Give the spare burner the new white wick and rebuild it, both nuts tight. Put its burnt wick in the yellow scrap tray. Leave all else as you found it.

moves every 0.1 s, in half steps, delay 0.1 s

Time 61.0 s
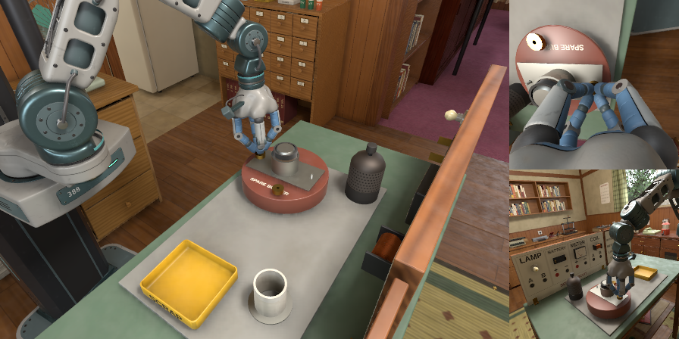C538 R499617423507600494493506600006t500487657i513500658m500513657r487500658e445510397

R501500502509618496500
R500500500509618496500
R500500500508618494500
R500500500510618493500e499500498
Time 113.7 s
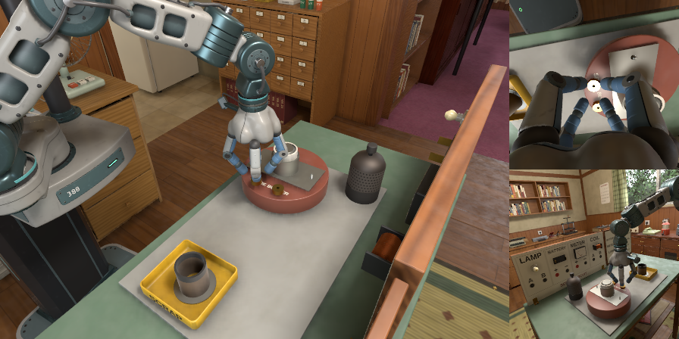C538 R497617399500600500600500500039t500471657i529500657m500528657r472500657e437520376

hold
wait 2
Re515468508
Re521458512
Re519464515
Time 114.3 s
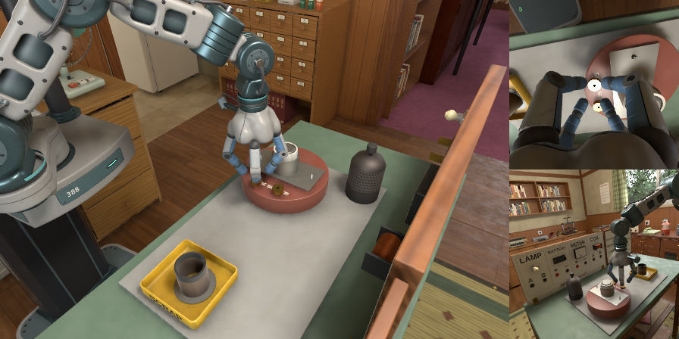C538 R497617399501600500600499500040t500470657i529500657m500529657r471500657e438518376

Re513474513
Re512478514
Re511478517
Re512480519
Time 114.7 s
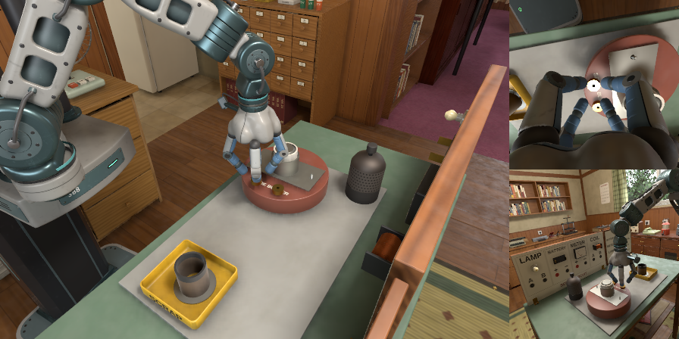C538 R497617399500600500600500500040t500470657i529500657m500529657r471500657e441511379

Re508486516
hold
hold
R499502498
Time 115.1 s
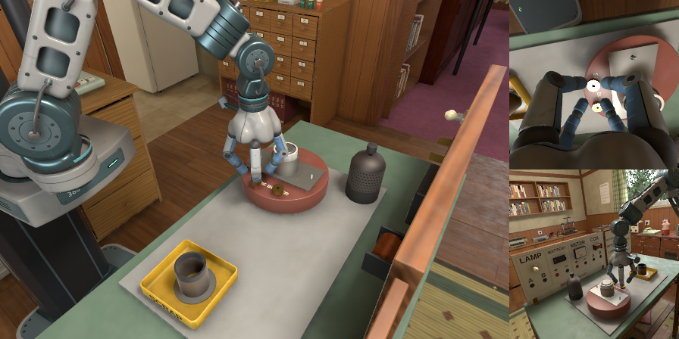C538 R497617399500600500600500500040t500470657i529500657m500529657r471500657e443508382

R497518499
R497532499t500504500i497500500m500497500r503500500
R500534500t500502499i496500499m500496499r504500499
R500528500t500503500i497500500m500497500r503500500
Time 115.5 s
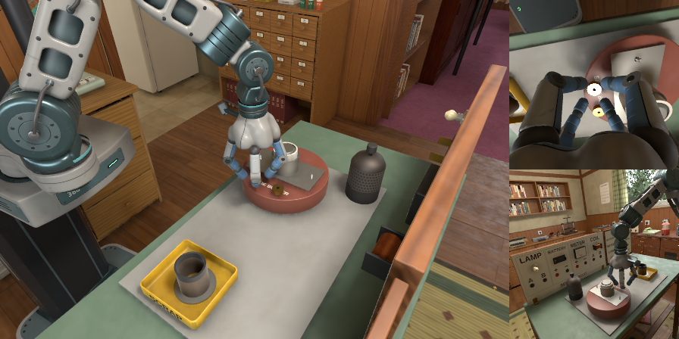C538 R497622399500600500600500500037t500472657i528500657m500528657r472500657e444509383

R500518500t500502499i496500498m500496498r504500498
Rt500501501i500500501m500500501r500500501
Rt500502500i496500499m500495499r505500499
Rt500502501i498500501m500498501r502500501
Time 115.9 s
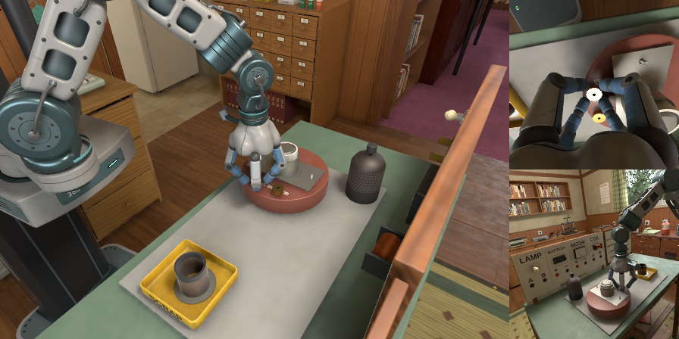C538 R497625399500600500600500500032t500474657i525500657m500525657r475500657e446511383

Rt500504501i497500501m500497501r503500501
Rt500504500i498500501m500497501r503500501
Rt500505500i496500501m500496501r504500501
Ri495500500m500495500r505500500
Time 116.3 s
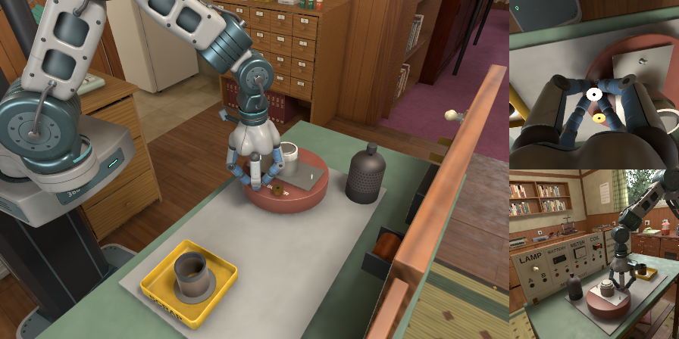C538 R497625399500600500600500500024t500478658i522500657m500522658r479500658e446511383

R500500500501500502500t500503499i497500498m500496498r503500498
Rt500506497i491500495m500490495r510500495
R500500500t500510494i485500491m500484491r516500491
Rt500511494i484500492m500484491r516500491
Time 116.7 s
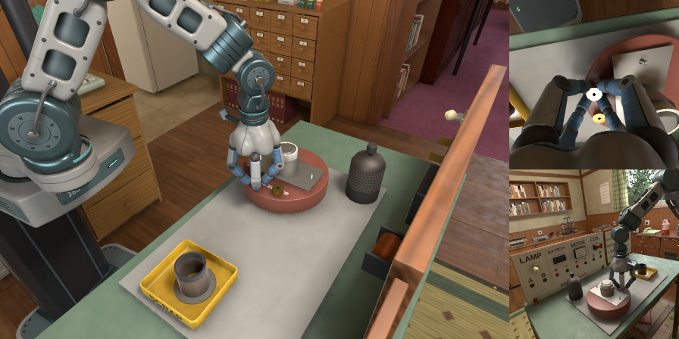C538 R497625399500600500600500500021t500480658i521500657m500520658r480500657e447511383

Rr516500492
Rr515500492
hold
hold
R500486500
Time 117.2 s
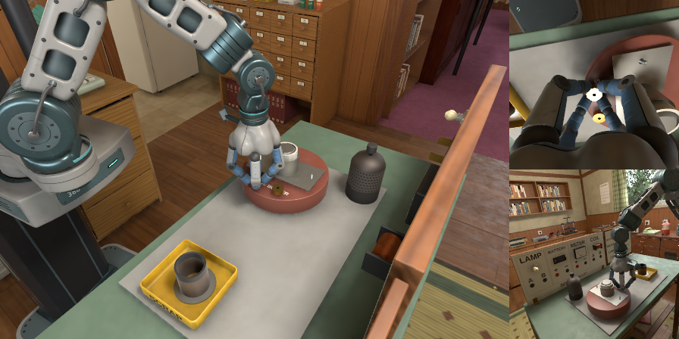C538 R497625399500600500600500500020t500480657i520500657m500520657r481500657e447511383

R500468500500498500500
R500446504500488500500
R502434513500474500500
R502448526500448500500
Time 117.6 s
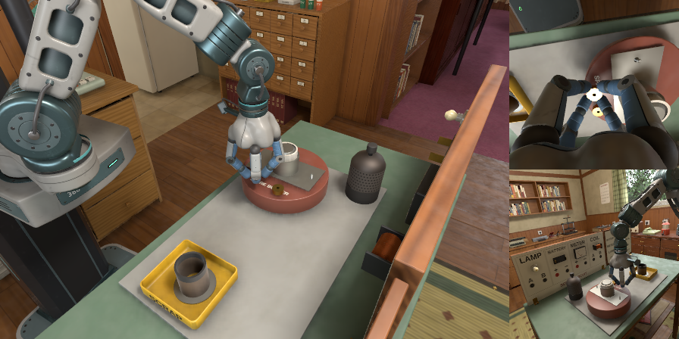C538 R497618400500600500600500504020t500480657i520500657m500520657r481500657e443508382

R503470537500422500500
R506482544500406500500
R507484546500400500500
R505486547500398500500
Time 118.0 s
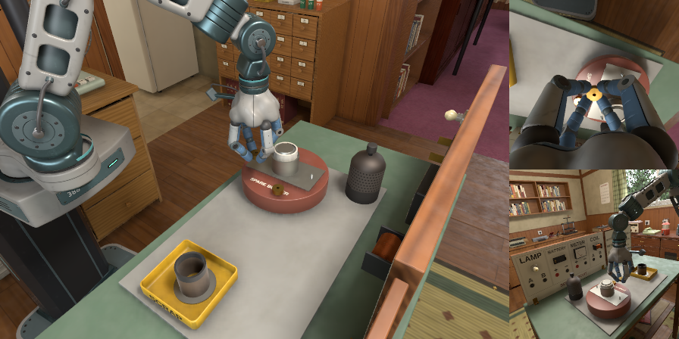C538 R498610407500600501585500553020t500480657i520500657m500520657r481500657e441507384

R504488545499398498500
R504488545499402498500
R504490543500408500500
R504504534500424500500
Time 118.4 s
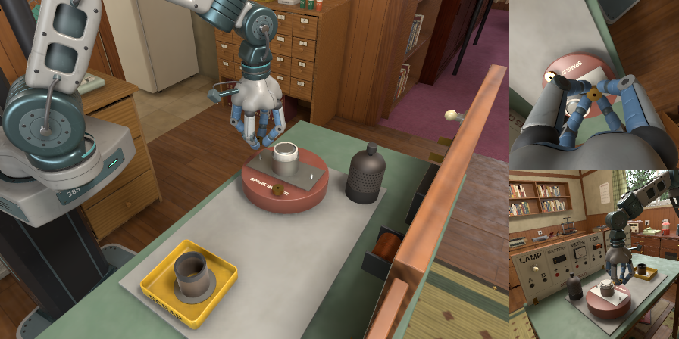C538 R499607416500600500526500597020t500480657i520500657m500520657r481500657e442508388

R503522523500444500500
R502530513500470500500
R501530506500488500500
R500518500
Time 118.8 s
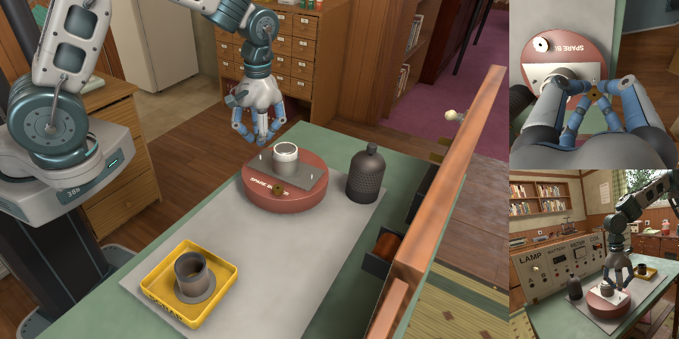C538 R500611422500600500483500599020t500480657i520500657m500520657r481500657e445510392

hold
hold
hold
hold
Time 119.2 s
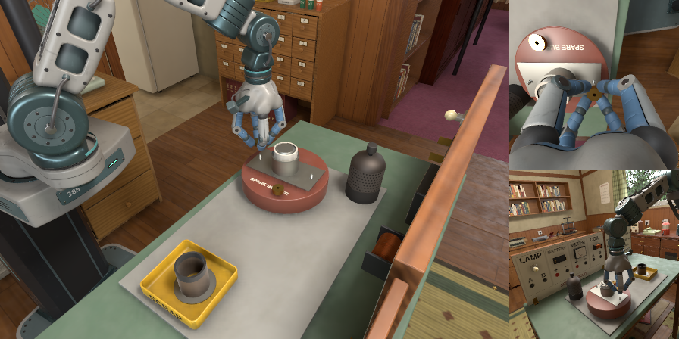C538 R500613422500600500482500598020t500480657i520500657m500520657r481500657e446511393

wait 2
R501510502
R501522502
R501530502
R501530502
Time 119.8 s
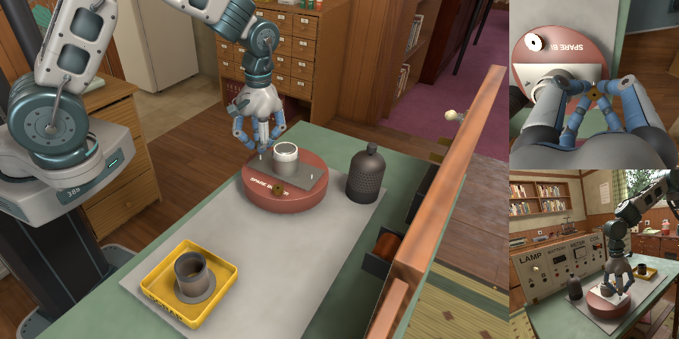C538 R500616422500600500482500598020t500480657i520500657m500520657r481500657e447512393

R500524500
R500518500
R500516500
R500514500
